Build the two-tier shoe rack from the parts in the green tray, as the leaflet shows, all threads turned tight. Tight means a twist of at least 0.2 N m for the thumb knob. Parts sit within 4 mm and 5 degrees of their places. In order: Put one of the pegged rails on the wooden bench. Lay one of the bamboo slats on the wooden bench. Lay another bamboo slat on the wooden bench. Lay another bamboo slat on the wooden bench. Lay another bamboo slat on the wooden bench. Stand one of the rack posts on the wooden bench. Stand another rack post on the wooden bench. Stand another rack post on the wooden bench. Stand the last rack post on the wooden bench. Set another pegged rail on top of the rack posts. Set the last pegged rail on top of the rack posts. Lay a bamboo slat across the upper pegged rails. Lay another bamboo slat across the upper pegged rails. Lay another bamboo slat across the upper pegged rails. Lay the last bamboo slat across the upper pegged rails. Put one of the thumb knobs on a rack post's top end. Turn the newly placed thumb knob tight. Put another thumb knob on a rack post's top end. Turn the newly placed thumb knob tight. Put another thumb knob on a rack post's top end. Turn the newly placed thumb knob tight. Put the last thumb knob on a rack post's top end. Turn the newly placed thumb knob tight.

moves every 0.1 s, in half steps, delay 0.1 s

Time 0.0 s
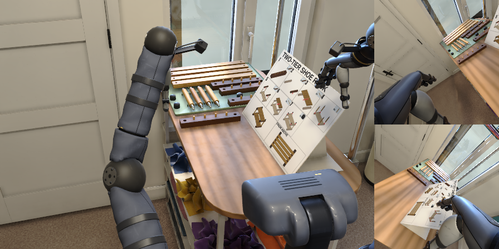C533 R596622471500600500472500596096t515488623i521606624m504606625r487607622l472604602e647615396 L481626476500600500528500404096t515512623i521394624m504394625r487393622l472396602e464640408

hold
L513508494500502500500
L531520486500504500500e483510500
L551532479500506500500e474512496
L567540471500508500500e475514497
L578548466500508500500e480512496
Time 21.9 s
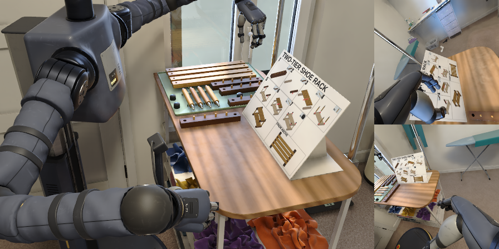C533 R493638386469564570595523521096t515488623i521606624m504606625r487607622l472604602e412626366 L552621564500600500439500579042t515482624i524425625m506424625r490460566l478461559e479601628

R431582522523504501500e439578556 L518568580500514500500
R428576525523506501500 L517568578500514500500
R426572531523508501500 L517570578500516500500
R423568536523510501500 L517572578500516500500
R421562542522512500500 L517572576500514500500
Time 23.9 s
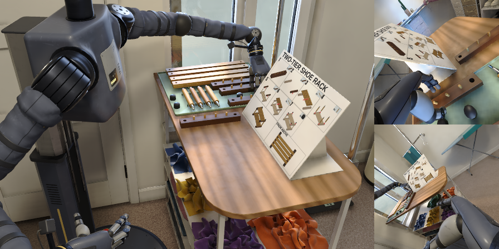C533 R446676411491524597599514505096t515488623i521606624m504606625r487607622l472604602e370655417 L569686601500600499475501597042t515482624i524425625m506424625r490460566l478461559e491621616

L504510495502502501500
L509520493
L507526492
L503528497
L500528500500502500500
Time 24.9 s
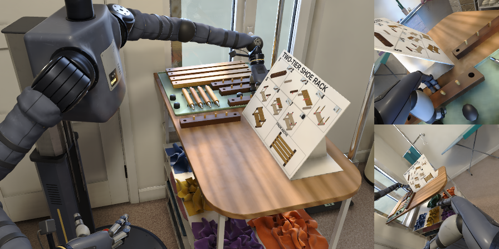C533 R446676411491524597599514505096t515488623i521606624m504606625r487607622l472604602e370655417 L571695600500600500477500597042t515482624i524425625m506424625r490460566l478461559e495626611

hold
Lt500496500i500504500m500504500
Lt500495500i500505500m500505500
Lt500495500i500505500m500505500
Lt500495500i500505500m501500500
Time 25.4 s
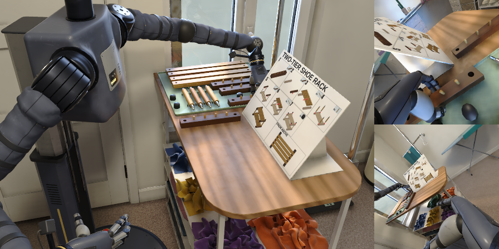C533 R446676411491524597599514505096t515488623i521606624m504606625r487607622l472604602e370655417 L571696600500600500477500597035t515478624i524429625m506427626r490460566l478461559e495626611

Lt500501500i500505500
Lt500498499i500502499m500502499
Lt500493499i499504499m500505499r500500498l501500499
Lt501488497i499506498m500507498r500500497l501500497
L499498502t501488497i499507498m500507498r500500497
L499492502i499508499m499508498r500500497l501500497
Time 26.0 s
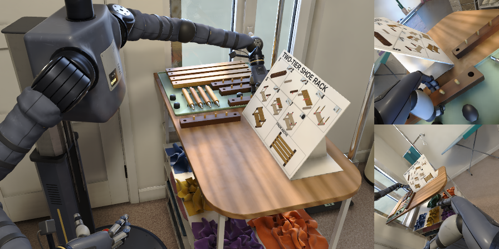C533 R446676411491524597599514505096t515488623i521606624m504606625r487607622l472604602e370655417 L571696599500600500477500597030t515474624i524430625m507428625r490460564l479461557e495626611

L499484504i499509498r500500497
L500472500t501489498r500500497l500500498
L500462500m500505499r500500497l500500498
L499450497
L499446497t501487497i499506499m500504499r500499497l500499498
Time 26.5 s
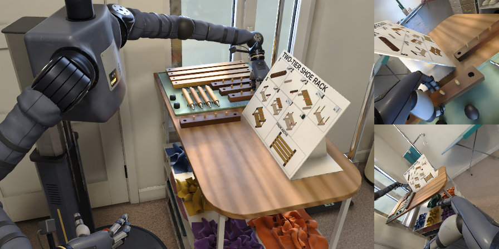C533 R446676411491524597599514505096t515488623i521606624m504606625r487607622l472604602e370655417 L571689600500600500477500597029t515476624i524432625m506431625r490460560l479461554e494624613

L500462500
hold
Lr500499499l500499499e502492501
hold
hold
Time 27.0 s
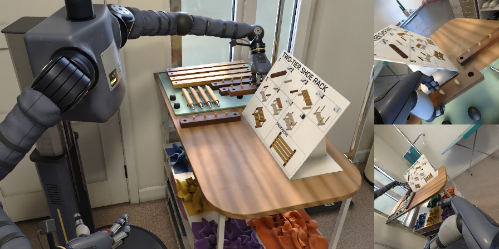C533 R446676411491524597599514505096t515488623i521606624m504606625r487607622l472604602e370655417 L571683600500600500477500597029t515475624i523431626m506431625r490459557l478459552e493621615

L476488506r499499499l500499499
L452478513
L425472520
L408472515
L396476502
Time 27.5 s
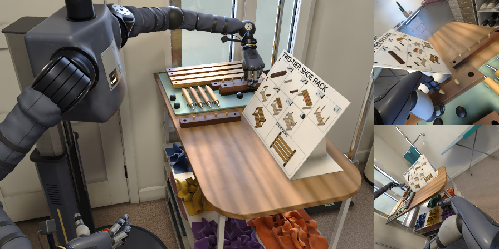C533 R446676411491524597599514505096t515488623i521606624m504606625r487607622l472604602e370655417 L559679603500600501477499597029t515475624i523431626m506431625r490458556l478458551e483617624

L394478484
L404480460
L415484437
L434490416
L454494404
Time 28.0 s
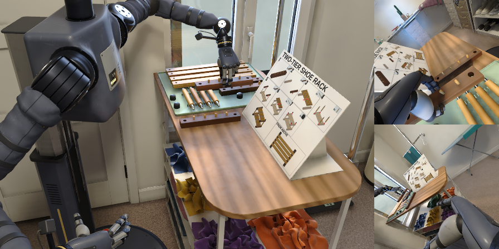C533 R446676411491524597599514505096t515488623i521606624m504606625r487607622l472604602e370655417 L534674593500600501477499597029t515475624i523431626m506431625r490458556l478458551e460607636

L470496396
L481496391499502502500
L488498390
L495500388e550526483
L498502390
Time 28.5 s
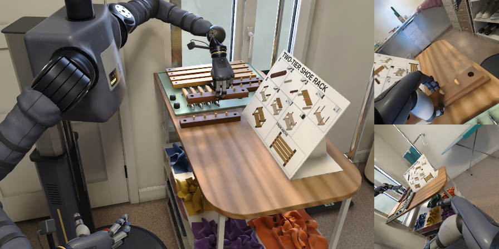C533 R446676411491524597599514505096t515488623i521606624m504606625r487607622l472604602e370655417 L527673564499600501478499597029t515475624i523431626m506431625r490458556l478458551e462609635

L501500389
L503504389
L507504391
L509504390
L511504390e577532436
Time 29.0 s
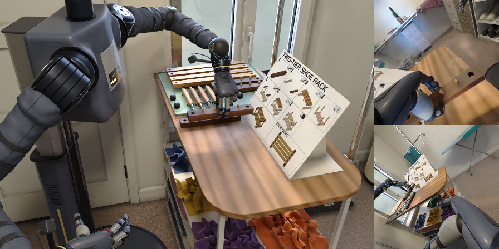C533 R446676411491524597599514505096t515488623i521606624m504606625r487607622l472604602e370655417 L528674535499600501478499598029t515475624i523431626m506431625r490458556l478458551e480618625

L513508391501502498500
L513508391
L515510392
L518512393
L520516394
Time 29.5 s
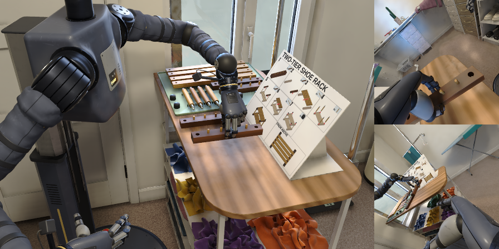C533 R446676411491524597599514505096t515488623i521606624m504606625r487607622l472604602e370655417 L532677505499600501479499598029t515475624i523431626m506431625r490458556l478458551e500627605

L522518395e546518406
L523524399e539514408
L524532406
L523540425
L519544445
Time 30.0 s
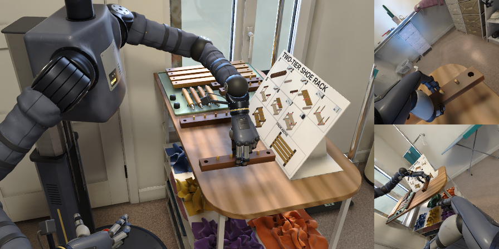C533 R446676411491524597599514505096t515488623i521606624m504606625r487607622l472604602e370655417 L538684478499600501479499598029t515475624i523431626m506431625r490458556l478458551e511633580

L512546468
L506540485
L503524497
hold
hold
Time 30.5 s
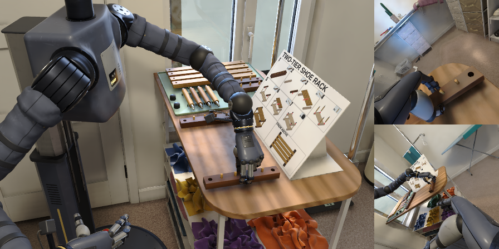C533 R446676411491524597599514505096t515488623i521606624m504606625r487607622l472604602e370655417 L541693472499600501479499598029t515475624i523431626m506431625r490458556l478458551e511638570

hold
L497508501
L495516502
L497516503
L499510502
hold
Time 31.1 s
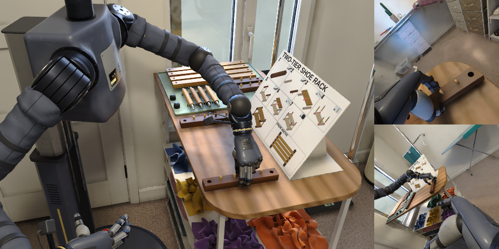C533 R446676411491524597599514505096t515488623i521606624m504606625r487607622l472604602e370655417 L540696472500600501479499598029t515475624i523431626m506431625r490458556l478458551e510640570

hold
hold
L500500500t500494499i500504499m500502499
Lt500501500i500501500m500501500
Lt500502500i500498500m500499500
Lt500502500i500497500m500497500
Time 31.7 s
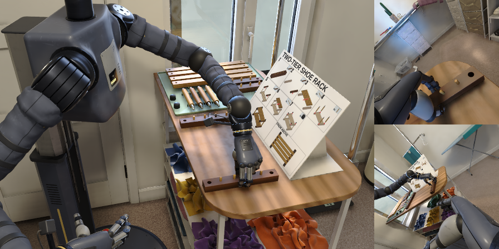C533 R446676411491524597599514505096t515488623i521606624m504606625r487607622l472604602e370655417 L540697472500600501479499598031t515476624i524431626m506430625r490458556l478458551e510640570

Lt500503500i500496500m500495500
Lt500504500i500495500m500495500r500501502l500501501
Lt500503500i500497500m500497500r501503503l501503503
Lr500501506l500501504
Lr500500504l500501503
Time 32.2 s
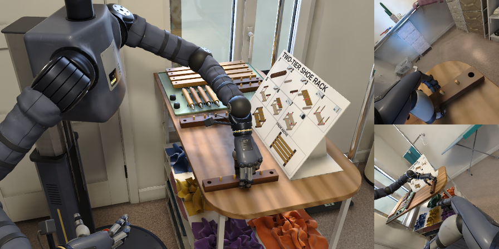C533 R446676411491524597599514505096t515488623i521606624m504606625r487607622l472604602e370655417 L540697472500600501479499598041t515481624i524425626m506425625r490459558l478459552e510640570

Lr500501503l500499504
Lr500500502l501501504
Lr500500502l501501504
Lr500500502
L500486500t501498500i500502500m500501500r500500502
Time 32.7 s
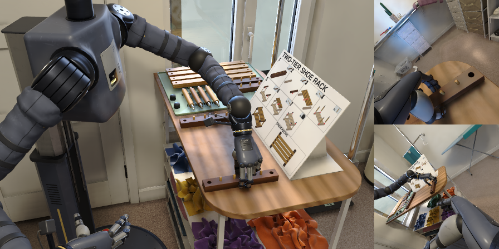C533 R446676411491524597599514505096t515488623i521606624m504606625r487607622l472604602e370655417 L540697472500600501479499598042t515481624i524425626m506425625r490460563l479461559e510640570

L499462502t501493499i500504499m500503499r500499500l500500499
L498442516500488500500t500498500i500501500m500501500r500499501l501500500
L497430540500468500500t500495500i500503500m500503500r500499500l500500499
L495432562500454500500t500501500i500501500m500501500r500500501l500500501
L493438577500448500500t500501500i500501500
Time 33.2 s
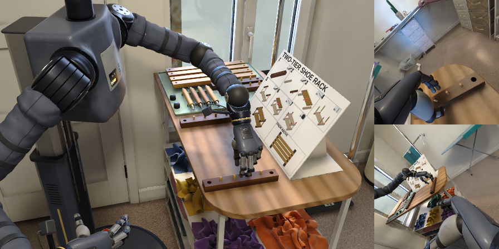C533 R446676411491524597599514505096t515488623i521606624m504606625r487607622l472604602e370655417 L540686476500600501468499595035t515477624i524427625m506427625r490459565l479461559e511636576

L493446583500446500500i500499500
L493452588500446500500e477482568
L493458590502446501500e475480568
L491462593502446501500
L492464598502446501500
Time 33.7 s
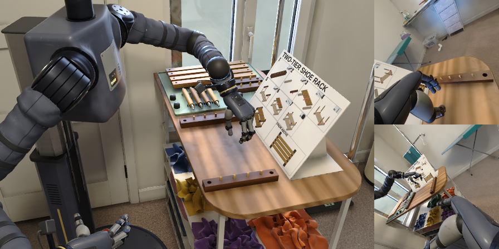C533 R446676411491524597599514505096t515488623i521606624m504606625r487607622l472604602e370655417 L538671498500600500427500568035t515478624i524428625m506427625r490460566l479461560e505632595

L493468600502448501500
L492472602502448501500
L491476604501450503500
L492480607501452503500e453472559
L492486607502454501500e449468557
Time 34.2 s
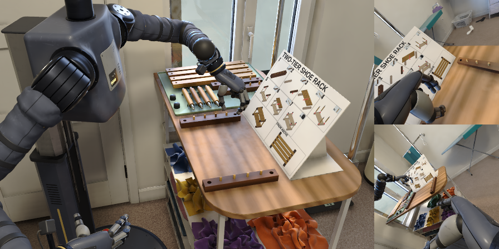C533 R446676411491524597599514505096t515488623i521606624m504606625r487607622l472604602e370655417 L536663525500600499403500526035t515478624i524428625m506427625r490460566l479461560e495627611

L492492607502456501500e446466556
L492496608502458501500
L492498608502460501500
L490502606501462503500
L490506606501462503500
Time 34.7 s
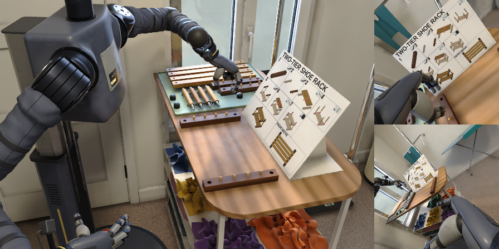C533 R446676411491524597599514505096t515488623i521606624m504606625r487607622l472604602e370655417 L534660554500600500401500485035t515478624i524428625m506427625r490460566l479461560e479618626

L492506607502462501500
L492508607500462500500
L490510606500462500500
L488510607502462501500
L490512608502462501500
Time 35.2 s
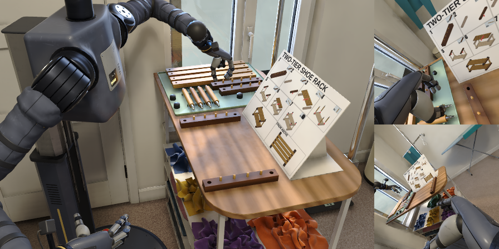C533 R446676411491524597599514505096t515488623i521606624m504606625r487607622l472604602e370655417 L531662583499600499412499452035t515478624i524428625m506427625r490460566l479461560e460607636

L490512606501462498500
L489512605501462498500
L489512605502460501500
L489514605502460501500
L489514605500460500500
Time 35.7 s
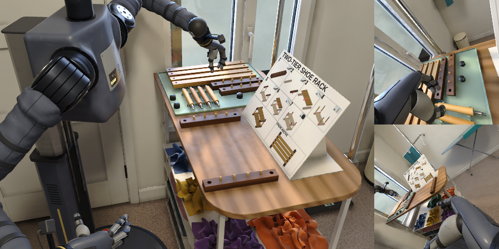C533 R446676411491524597599514505096t515488623i521606624m504606625r487607622l472604602e370655417 L528666612500600500435500424035t515478624i524428625m506427625r490460566l479461560e448597638

L489514605500460500500
L489514605502460501500
L489516605502460501500
L489518605500460500500
L489520603500460500500
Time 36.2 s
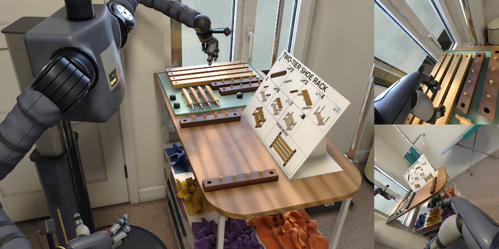C533 R446676411491524597599514505096t515488623i521606624m504606625r487607622l472604602e370655417 L525670640499600500468499405035t515478624i524428625m506427625r490460566l479461560e444593638

L489520603503460499500
L488522601503460499500
L489526594502460501500
L491528582502464501500
L493528566500470500500
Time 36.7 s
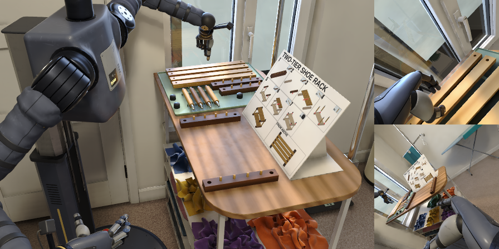C533 R446676411491524597599514505096t515488623i521606624m504606625r487607622l472604602e370655417 L522676668500600499505499400035t515478624i524428625m506427625r490460566l479461560e448597638

L494530547500476500500
L495524528503484499500
L497512512
hold
hold
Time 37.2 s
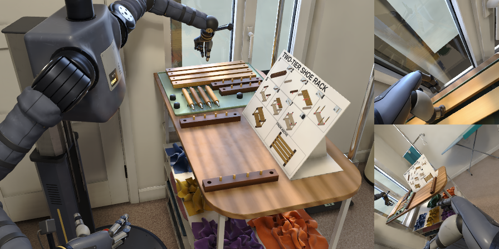C533 R446676411491524597599514505096t515488623i521606624m504606625r487607622l472604602e370655417 L521682679500600500524500403035t515478624i524428625m506427625r490460566l479461560e453603637

L503516497
L504534495
L504540495
L503536499
L500528500
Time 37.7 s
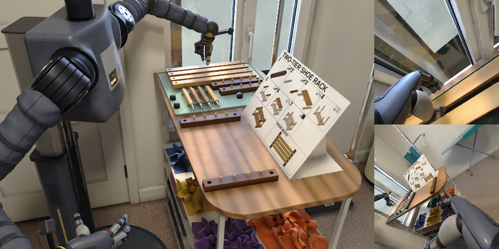C533 R446676411491524597599514505096t515488623i521606624m504606625r487607622l472604602e370655417 L521688679500600500524500403035t515478624i524428625m506427625r490460566l479461560e455606637

L498520499
L500510500
L499504502
hold
L500500500t500501500i500504500m500504500
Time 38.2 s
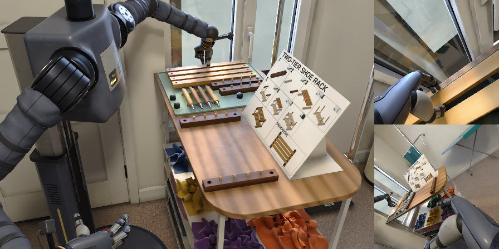C533 R446676411491524597599514505096t515488623i521606624m504606625r487607622l472604602e370655417 L521693679500600500523500403036t515478624i524428625m506427625r490460566l479461560e457608636

Li500505500
Li500505500m500504500
Li500505500m500504500
Li500505500m500504500
Li500500499m500504500
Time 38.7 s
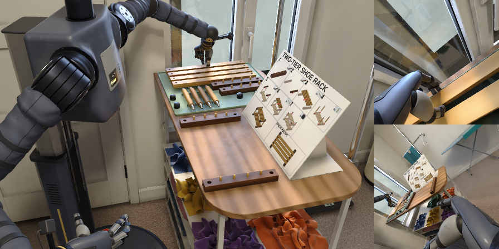C533 R446676411491524597599514505096t515488623i521606624m504606625r487607622l472604602e370655417 L521693679500600500523500403030t515479624i524434626m506433625r490460566l479461560e457608636

Lm500505500
Lt500498500i500502500m501500500
Lt500493499i500505500m500502499r500500499l500500499
Lt501490498i499506499m500503498r500500497l501500497
Lt501491499i499505499
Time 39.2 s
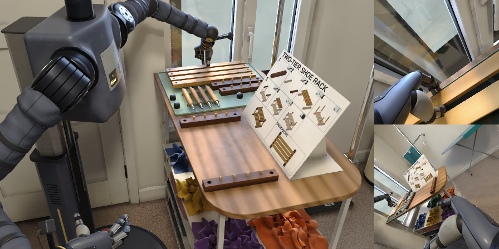C533 R446676411491524597599514505096t515488623i521606624m504606625r487607622l472604602e370655417 L521693679500600500523500403029t515479624i524435625m506435625r490460565l478461559e457608636

L500494500i499505499m500504499r500500497l501499497
L500484500r500500497l501500497
L500472500l500500498
L500462500r500500497l500500498
L500456500499500502500
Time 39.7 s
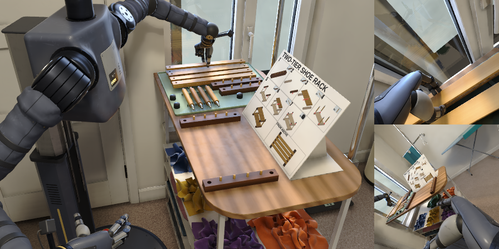C533 R446676411491524597599514505096t515488623i521606624m504606625r487607622l472604602e370655417 L522689679500600500524500403028t515478624i524435626m507435625r490460560l479461555e456607637

L498456499r500499497l500499498
L500472500
L500490500
Lr499499499l500499498
hold
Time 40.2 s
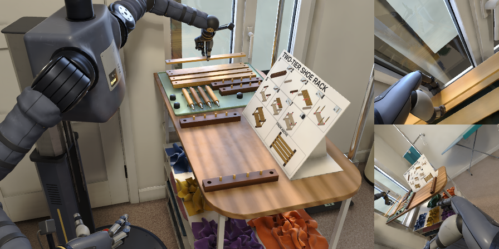C533 R446676411491524597599514505096t515488623i521606624m504606625r487607622l472604602e370655417 L521682679500600500523500403028t515479624i524435626m507435625r490459557l479460552e454603637

hold
L502498501r500499499 B499500500
L504498500 B498500500
L509498499 B496500500
L512500498 B494500500
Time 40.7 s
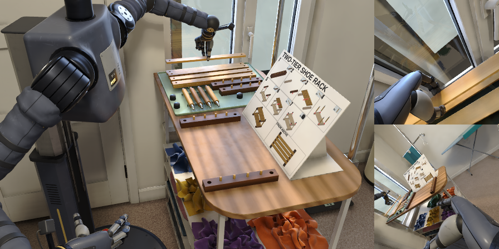C533 R445676411491524597599514505096t515488623i521606624m504606625r487607622l472604602e370655417 L522682679499600500524500403028t515479624i524435626m507435625r490457556l478459551e454604637

L516500498 B492500500
L519498497 B490500500
L520498497 B489500500
L523498496 B488500500
L525498497e524510494 B487500500
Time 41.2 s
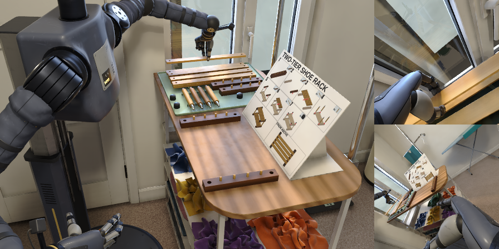C533 R440676412491524597599514505096t515488623i521606624m504606625r487607622l472604602e365655418 L522682679499600500524500403028t515479624i524435626m507435625r490457556l478459551e453607637

L527500496 B486500500
L529498497 B485500500
L532500495 B484500500
L532500495 B484500500
L532500495 B484500500
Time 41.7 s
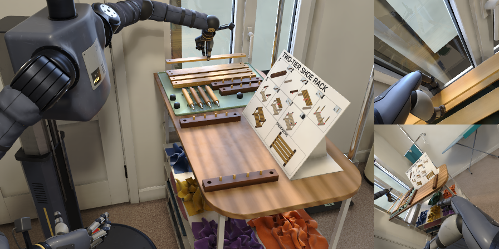C533 R432676413491524597599514505096t515488623i521606624m504606625r487607622l472604602e358655419 L522682679499600500524500403028t515479624i524435626m507435625r490457556l478459551e452611635

L534498496 B483500500
L534500496 B483500500
L532498495 B484500500
L530498495 B485500500
L530500495 B485500500
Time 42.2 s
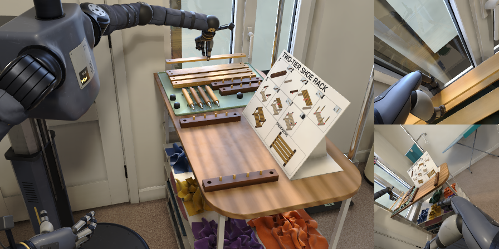C533 R424676414491524597599514505096t515488623i521606624m504606625r487607622l472604602e349655420 L522681679499600500524500403028t515478624i524435626m507435625r490457556l478459551e452615632

L527500496 B486500500
L525500497 B487500500
L522498498 B489500500
L520500497 B490500500
L519500497 B491500500
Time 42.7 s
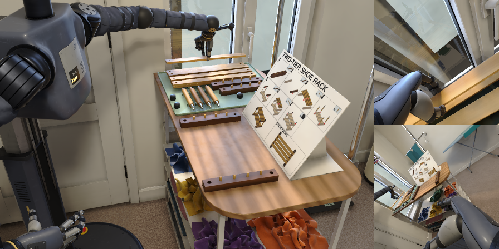C533 R417676414491524597599514505096t515488623i521606624m504606625r487607622l472604602e342655421 L522681679499600500524500403028t515478624i524435626m507435625r490457556l478459551e452618628

L514500497 B493500500
L509498499 B495500500
L506498500 B496500500
L505500498
hold
